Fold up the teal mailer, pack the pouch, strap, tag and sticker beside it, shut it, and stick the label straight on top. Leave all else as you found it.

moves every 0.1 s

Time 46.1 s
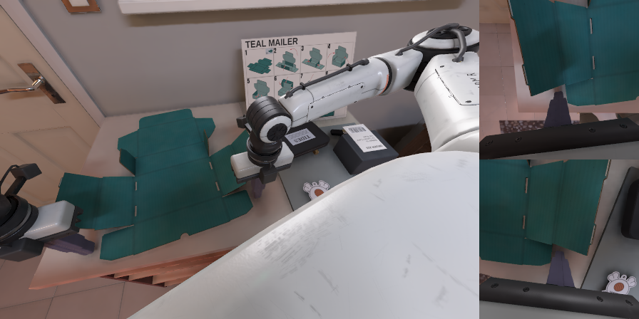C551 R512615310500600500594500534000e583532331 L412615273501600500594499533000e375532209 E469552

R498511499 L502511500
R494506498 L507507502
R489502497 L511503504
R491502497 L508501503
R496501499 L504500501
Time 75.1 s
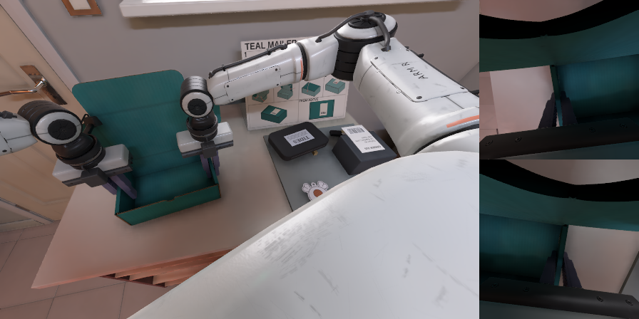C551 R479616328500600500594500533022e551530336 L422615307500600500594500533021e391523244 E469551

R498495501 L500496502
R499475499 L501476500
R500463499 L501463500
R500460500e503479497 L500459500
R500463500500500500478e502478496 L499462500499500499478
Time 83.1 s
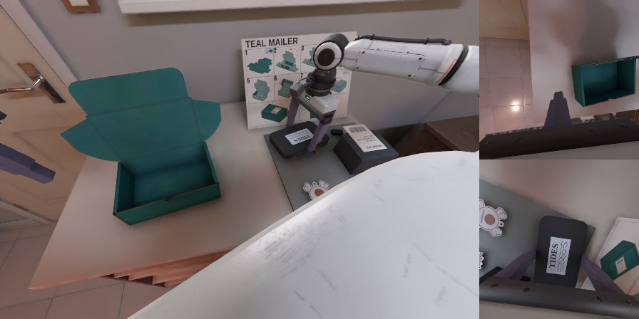C551 R551607360500600500458500591112e610532313 L398580301520598507592479532000e380515221 E469552

R500492500500500500497
R500483500
R499473500500500500497
R497466498
R486468491500500500497e495491504
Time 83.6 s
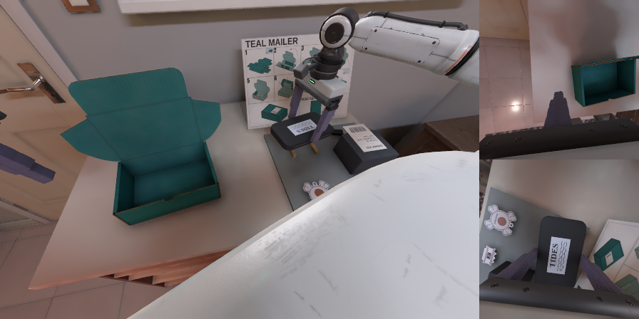C551 R551596360500600500458500591109e610531313 L398580301520598507592479532000e380515221 E469552

R475474483500501500500e491490508
R464485475500502499500e485490513
R457495470500503500500e482491515
R454499468500503501500
R453500468500503501500
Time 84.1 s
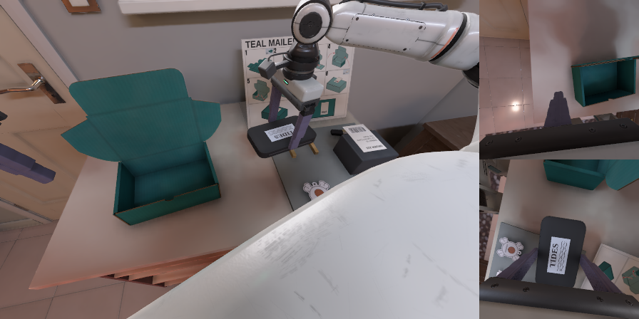C551 R528588344500600501463499593107e601526320 L398580301520598507592479532000e380515221 E469552

R452500470500502500500
R450499473500502501500e460488521
R448500477500502501500e455488520
R447500481e450489518
R446501483e448492515
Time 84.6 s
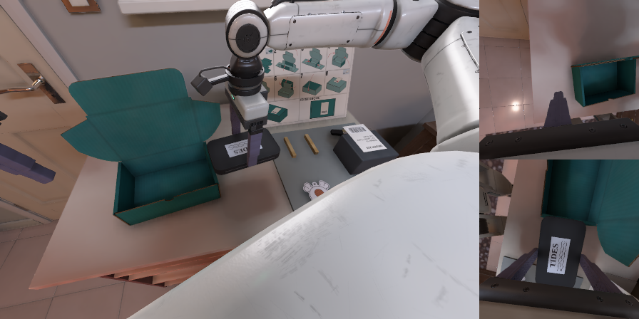C551 R499588330500600502465498594107e577519331 L398580301520598507592479532000e380515221 E469552

R446501484e447495511
R446501484500501501500e446494506
R446501485
R446501485
R447501484
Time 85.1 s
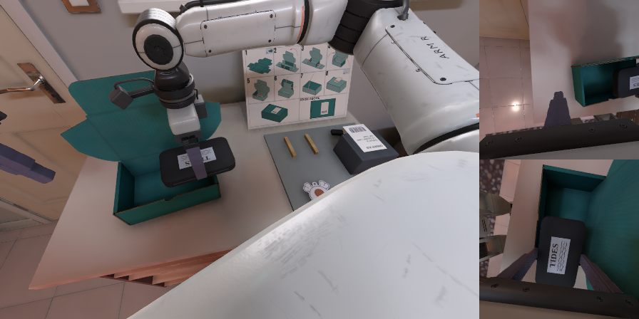C551 R469589321500600502466498594107e546517334 L398580301520598507592479532000e380515221 E469552

R447503485
R450508487501501501500e451503487
R467520493e468508491
R485530499e485514497
R495533503
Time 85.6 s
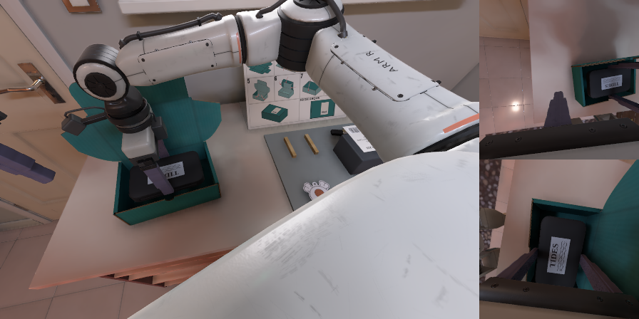C551 R451599317500600502467498594107e524521329 L398580301520598507592479532000e380515221 E469552

R499531503
R500527502 L500500500
R500522501
R500516501
R500511500
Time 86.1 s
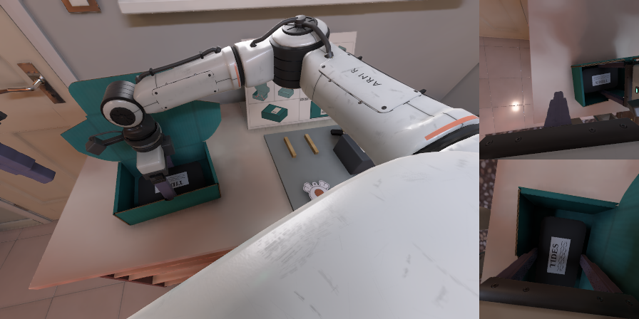C551 R451612317500600503467497594108e523529329 L398580301520598507592479532000e380515221 E469552

R501506500
hold
hold
hold
R500501500499500500515
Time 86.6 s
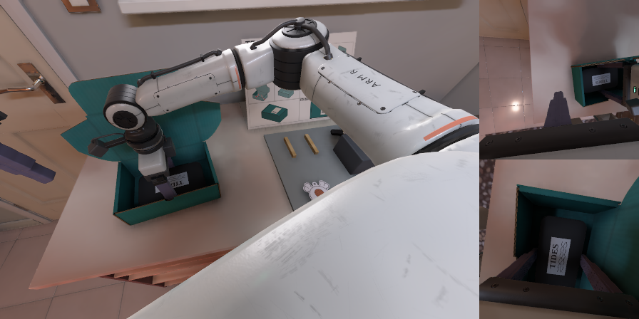C551 R451613318499600503467497594107e523530329 L398580301520598507592479532000e380515221 E469552

hold
hold
R500500500
hold
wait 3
R500498500
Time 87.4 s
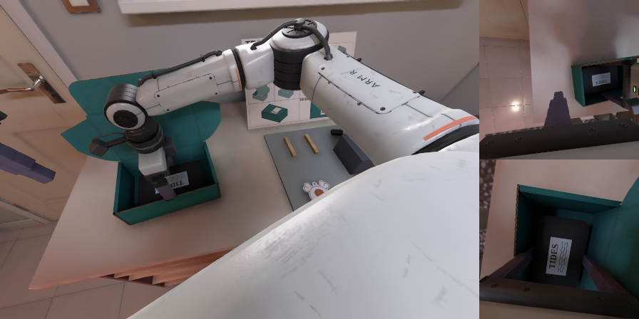C551 R451613317499600502467498594122e524530329 L398580301520598507592479532000e380515221 E469552

R500491500
R500481500
R500469500e502481499
R501461501500500500460e502475498
R509460502500500500460e511478501
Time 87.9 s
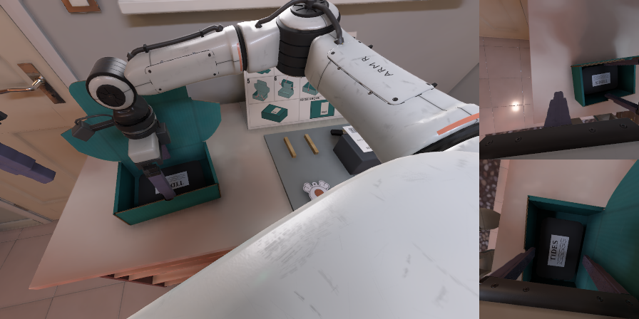C551 R451600318499600502467498594122e525522329 L398580301520598507592479532000e380515221 E469552

R519464505500500500460
R535476510500501500500
R549490514500501500460
R555497516499502501460
R556499516499502501460e560500505
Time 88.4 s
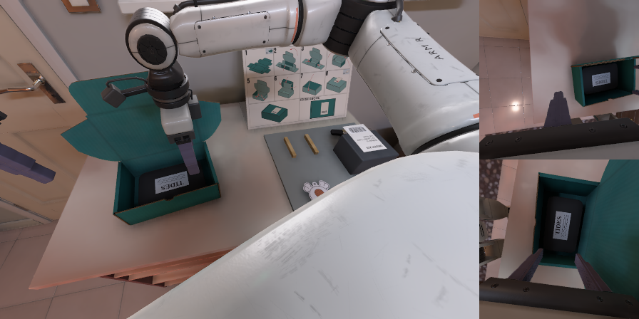C551 R472589324497600502469497595082e548518334 L398580301520598507592479532000e380515221 E469552

R556501516500502500460e559499499
R555501516500502500480
R556501516499501500500
R556500516499502501500
R555500516499503501500
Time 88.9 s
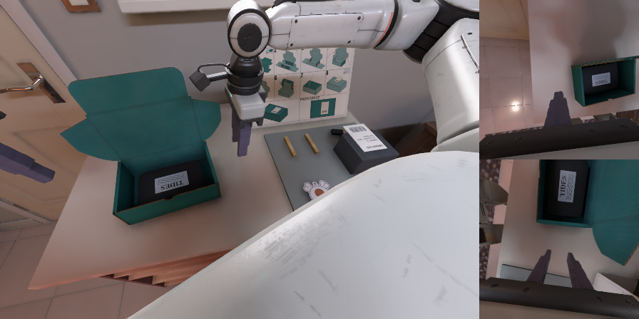C551 R503588333495600502473497596041e581521330 L398580301520598507592479532000e380515221 E469552

R554500517499504502500
R554500518499505502500e551511471
R555500518499505502500e548512467
R554500518500505503500e542514465
R553500519500505503500
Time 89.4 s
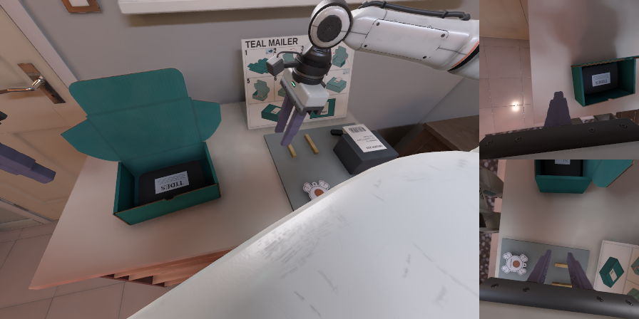C551 R533589342489599501481497598041e610529313 L398580301520598507592479532000e380515221 E469552

R554500519499505503500
R554500519499506503500
R553500519500506503500
R554500518500505503500
R554500518499505503500e510510479
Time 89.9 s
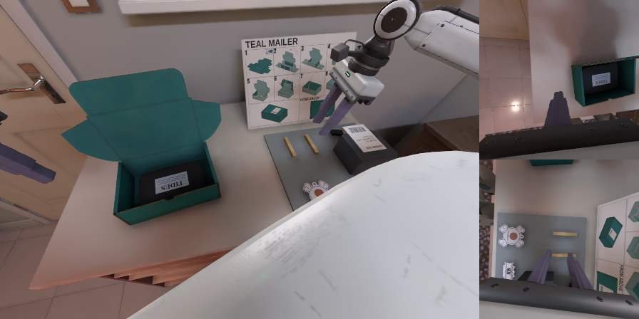C551 R563588353481598501492497600041e623535295 L398580301520598507592479532000e380515221 E469552

R553500519499505503500e506509487
R553499519500505503500
R553499519500506502500
R554500519499506502500
R553501519499505503500
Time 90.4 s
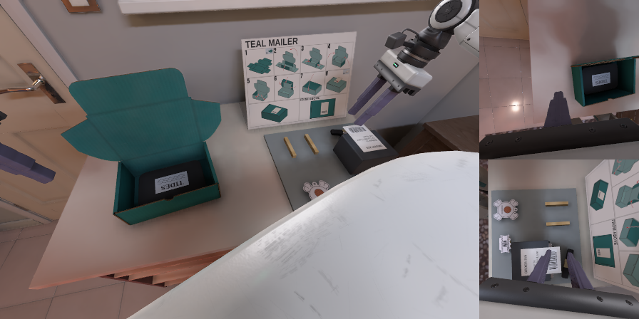C551 R593588364475597501502499600041e625537291 L398580301520598507592479532000e380515221 E469552

R551504519500505503500
R546510519500505502500
R530522515
R512531510
R502529506
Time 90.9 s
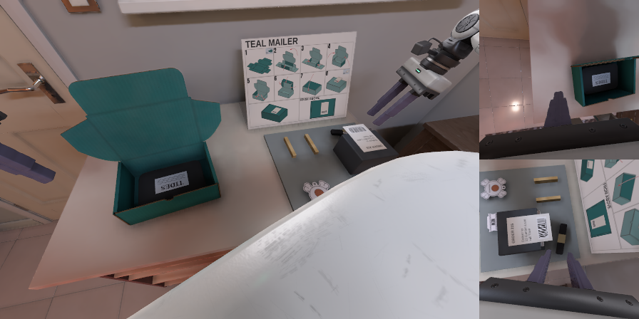C551 R613597371470596502508501600041e622535296 L398580301520598507592479532000e380515221 E469552

R500521503
R499511502
hold
hold
hold
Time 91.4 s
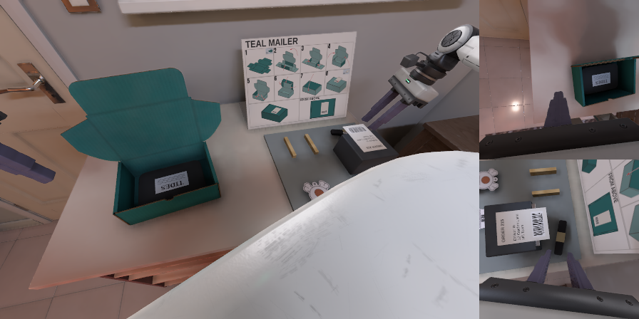C551 R613603372471596502508500600041e622535296 L398580301520598507592479532000e380515221 E469552

R498506499500501500500
R496513499500502500500
R495518499500502500500
R494520499
R495516500501501500500
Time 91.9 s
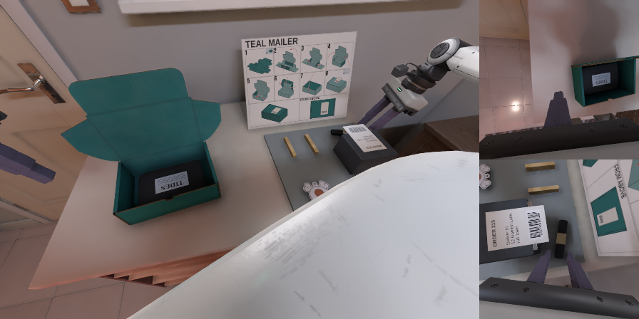C551 R611610372471596503511500599041e622536296 L398580301520598507592479532000e380515221 E469552

R496511500
R499505500
R500502500
hold
R500500500500500500497
